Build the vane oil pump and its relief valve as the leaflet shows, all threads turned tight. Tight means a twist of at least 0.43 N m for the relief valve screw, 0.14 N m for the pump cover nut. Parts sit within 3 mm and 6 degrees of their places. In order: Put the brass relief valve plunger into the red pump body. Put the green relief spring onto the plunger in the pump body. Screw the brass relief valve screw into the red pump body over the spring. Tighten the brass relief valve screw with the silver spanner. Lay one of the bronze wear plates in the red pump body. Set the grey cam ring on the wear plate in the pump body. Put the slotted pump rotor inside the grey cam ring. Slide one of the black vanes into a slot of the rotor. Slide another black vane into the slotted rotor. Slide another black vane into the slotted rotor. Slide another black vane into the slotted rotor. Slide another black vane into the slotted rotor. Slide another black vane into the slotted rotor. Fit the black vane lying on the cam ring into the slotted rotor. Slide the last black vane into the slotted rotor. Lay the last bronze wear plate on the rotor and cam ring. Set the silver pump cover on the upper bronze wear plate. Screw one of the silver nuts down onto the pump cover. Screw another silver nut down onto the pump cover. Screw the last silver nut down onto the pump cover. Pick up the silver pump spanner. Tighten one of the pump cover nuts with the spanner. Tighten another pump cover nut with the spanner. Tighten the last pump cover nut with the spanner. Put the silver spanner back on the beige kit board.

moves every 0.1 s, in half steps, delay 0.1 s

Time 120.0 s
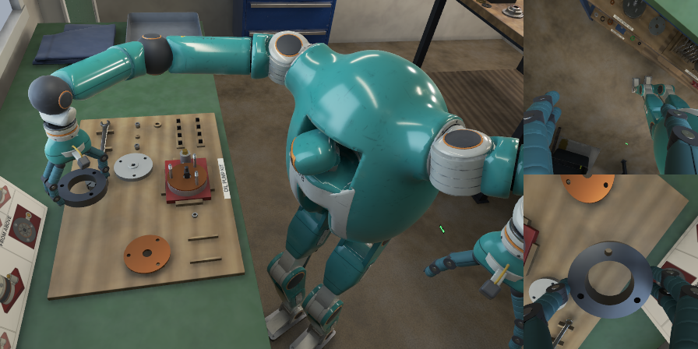C545 R410672413500600500430500429095t500442646i512555647m488555647e444625481 L592641331500600500435500576126t500575645i512426647m488426647e663595352

B477462500
B478463500
B478463500
B479465499
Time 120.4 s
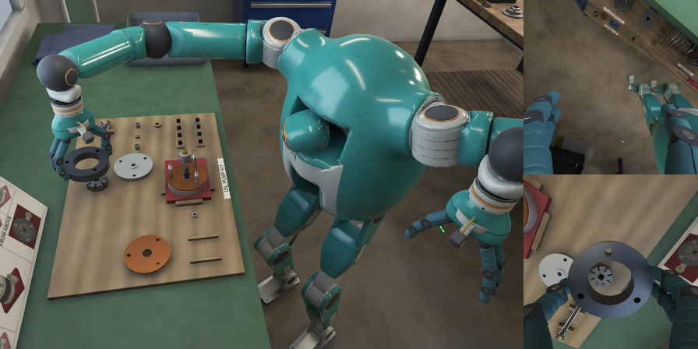C545 R407672433500600500430500429095t500442646i512555647m488555647e440625500 L589641350500600500435500576126t500575645i512426647m488426647e660595370

B480467500
B482469500
B484472500
B486475499
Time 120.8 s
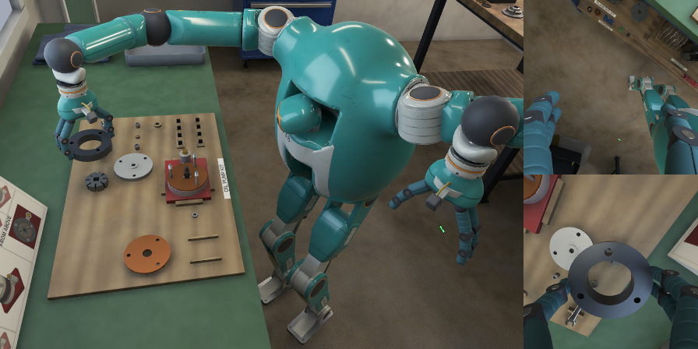C545 R404672449500600500429500429095t500442646i512555647m488555647e438625516 L586641366500600500435500576126t500575645i512426647m488426647e657595385

B487478499
B490482500
B492487500
B495492500
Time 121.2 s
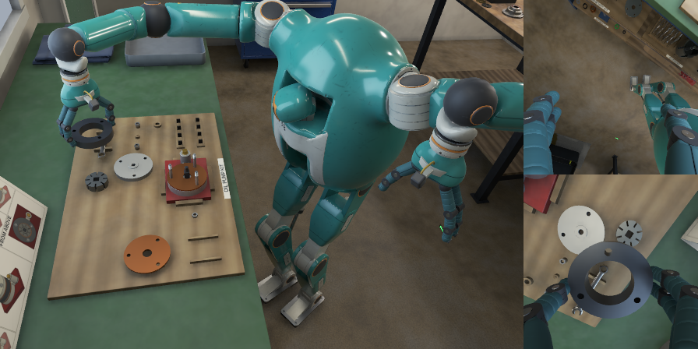C545 R402672459500600500429500429095t500442646i512555647m488555647e436625525 L584641377500600500435500576126t500575645i512426647m488426647e655595394

B497496500
hold
hold
hold
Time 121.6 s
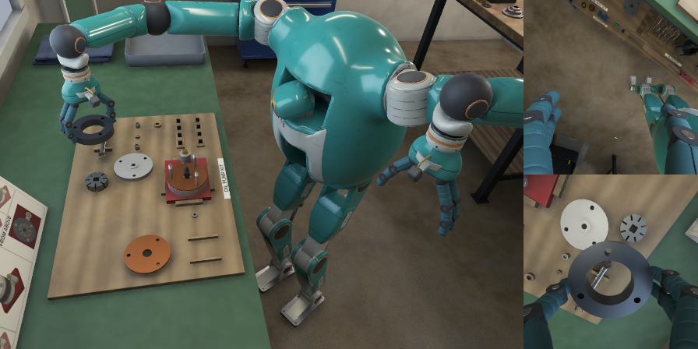C545 R402672461500600500429500429095t500442646i512555647m488555647e436625526 L584641378500600500435500576126t500575645i512426647m488426647e655595396

E510500
E533500
E560500
E575500
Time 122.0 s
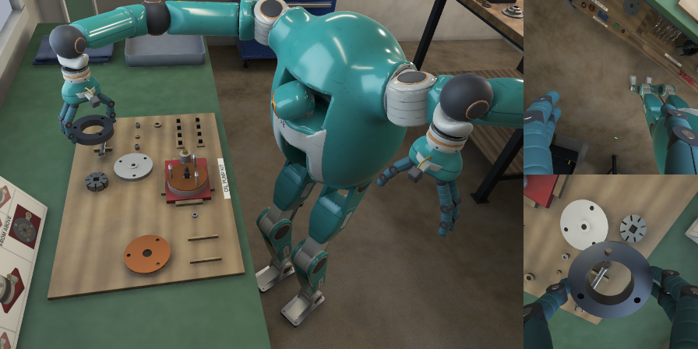C545 R402672461500600500429500429095t500442646i512555647m488555647e436625526 L584641378500600500435500576126t500575645i512426647m488426647e655595396

E569500
E545500
hold
hold
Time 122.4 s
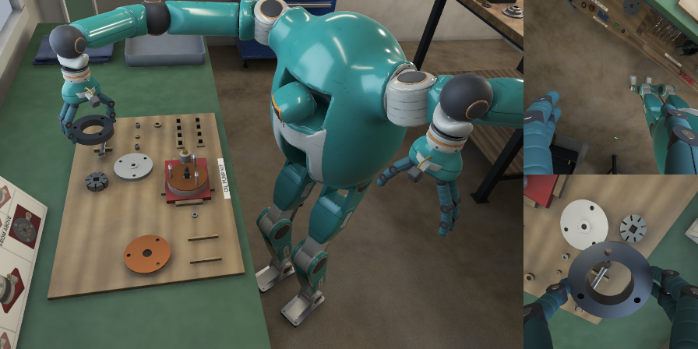C545 R402672461500600500429500429095t500442646i512555647m488555647e436625526 L584641378500600500435500576126t500575645i512426647m488426647e655595396

hold
hold
hold
hold
R535496491
